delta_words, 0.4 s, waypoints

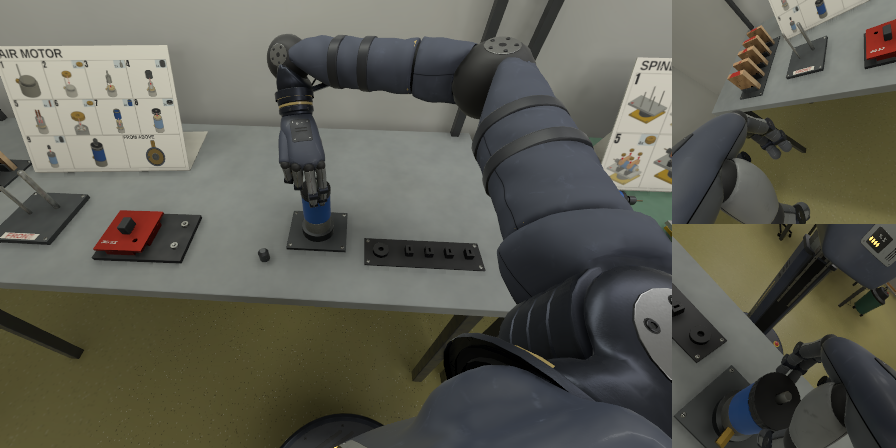R -42 391 421, 0 100 0, 19 0 -98, 57, tips 15 9 124, 24 81 125, 7 81 125, -10 40 66, -21 39 59. L -568 307 29, 1 100 0, 52 0 -85, 56, tips 15 -11 124, 24 -82 126, 7 -82 125, -10 -41 66, -21 -39 59. Base. Head -31 50. Camera 529, 0 76 64, 100 0 0

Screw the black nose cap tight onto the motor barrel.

R away 1 tipaway 0 close 19t501523497i499491499m499490498r500500497l500500498 L right 0 tipaway 0t500500500i500500500m500500500r500500499l500500500 B500500500
